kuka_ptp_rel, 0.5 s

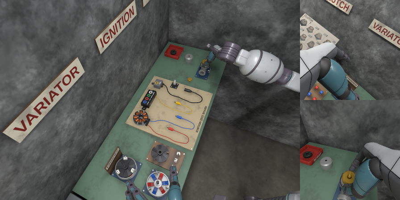R joints -11 42 34 111 10 -88 100, 419 -778 102, 41 -11 -91, -27 -96 -1, 24, tips 21 28 153, 22 89 154, 9 55 79. L joints 26 17 -25 137 5 -75 91, 597 5 315, 47 -75 -47, -86 -52 -3, 119, tips 21 13 152, 30 -130 154, 6 -130 154. Torso joints 553. Base. Camera 537 133 921, 17 -56 -81, -98 -20 -7

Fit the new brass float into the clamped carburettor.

R: PTP_REL {A1 -1.21, A2 1.42, A3 3.46, A4 3.51, A5 2.64, A6 -3.62, A7 -1.13}
R: GRIP(34.0)
R: SET_thumb({thumb_x 0.3, thumb_y -8.9, thumb_z 0.1})
R: SET_index({index_x -1.2, index_y 9.0, index_z 0.1})
R: SET_middle({middle_x 0.0, middle_y -0.5, middle_z 3.6})
L: PTP_REL {A1 0.14, A2 -0.01, A3 0.04, A4 0.11, A5 0.03, A6 -0.11, A7 -0.02}
